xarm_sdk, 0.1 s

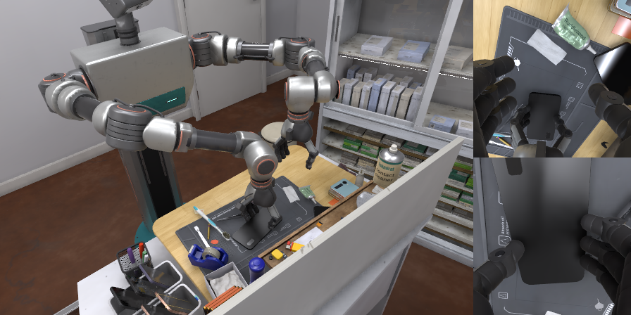R 629 63 29, -1 -1 -100, -99 -17 2, 56, tips 0 -38 144, 23 36 146, 0 36 146, -23 36 146. L 604 232 158, 0 0 -100, 98 22 0, 73, tips 0 46 145, 23 -44 147, 0 -44 147, -23 -44 147. Base. Camera 1155 -382 792, -65 46 -60, 61 79 -6
right.set_servo_cartesian([629.4, 63.0, 28.6, 179.1, -0.3, -80.1])
right.set_gripper_position(376)
right.move_thumb(0.0, -37.6, 144.5)
right.move_index(23.0, 36.1, 146.1)
right.move_middle(0.0, 35.9, 146.3)
right.move_ring(-23.0, 35.8, 146.2)
left.set_servo_cartesian([603.9, 232.3, 158.3, 179.9, 0.1, 102.6])
left.set_gripper_position(492)
left.move_thumb(0.0, 46.3, 144.7)
left.move_index(23.0, -44.2, 146.8)
left.move_middle(0.0, -44.3, 146.8)
left.move_ring(-23.0, -44.4, 146.8)
base.move(0.0, 0.0, 0.0)

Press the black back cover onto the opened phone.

right.set_servo_cartesian([629.2, 62.8, 29.0, 179.3, -0.5, -80.1])
right.set_gripper_position(275)
right.move_thumb(0.0, -27.9, 143.1)
right.move_index(23.0, 31.7, 145.6)
right.move_middle(0.0, 30.6, 145.8)
right.move_ring(-23.0, 30.4, 145.8)
left.set_servo_cartesian([603.2, 232.3, 159.0, 179.9, 0.1, 102.6])
left.set_gripper_position(495)
left.move_thumb(0.0, 46.7, 144.5)
left.move_index(23.0, -44.5, 146.7)
left.move_middle(0.0, -44.8, 146.7)
left.move_ring(-23.0, -44.6, 146.7)
